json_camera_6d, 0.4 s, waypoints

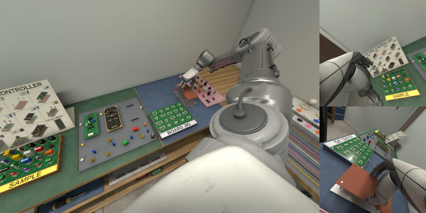R 196 -128 849, -1 67 74, -92 29 -27, 66, tips 12 9 134, 26 90 136, 7 93 135, -11 47 60. L -600 63 235, 0 66 75, 63 58 -51, 104, tips 9 10 133, 25 -112 135, 6 -113 135, -11 -113 131. Base. Head -39 48. Camera 637, 0 -66 -75
{"right": {"position": [0.196, -0.128, 0.849], "rotation": [0.398, 0.685, -0.610, -0.917, 0.289, -0.275], "gripper": 0.066, "thumb": [0.012, 0.009, 0.134], "index": [0.026, 0.090, 0.136], "middle": [0.007, 0.093, 0.135], "ring": [-0.011, 0.047, 0.060]}, "left": {"position": [-0.600, 0.063, 0.235], "rotation": [0.774, -0.474, 0.420, 0.634, 0.578, -0.514], "gripper": 0.104, "thumb": [0.009, 0.010, 0.133], "index": [0.025, -0.112, 0.135], "middle": [0.006, -0.113, 0.135], "ring": [-0.011, -0.113, 0.131]}, "base": [0.000, 0.000, 0.000], "head": [-0.686, 0.844]}

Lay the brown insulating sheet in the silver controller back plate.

{"right": {"position": [0.190, -0.121, 0.857], "rotation": [0.415, 0.682, -0.602, -0.910, 0.309, -0.277], "gripper": 0.051, "thumb": [0.013, 0.033, 0.132], "index": [0.025, 0.078, 0.134], "middle": [0.007, 0.082, 0.133], "ring": [-0.011, 0.047, 0.060]}, "left": {"position": [-0.600, 0.064, 0.235], "rotation": [0.773, -0.475, 0.420, 0.634, 0.579, -0.513], "gripper": 0.104, "thumb": [0.009, 0.010, 0.133], "index": [0.025, -0.112, 0.135], "middle": [0.006, -0.113, 0.135], "ring": [-0.011, -0.113, 0.131]}, "base": [0.000, 0.000, 0.000], "head": [-0.684, 0.844]}
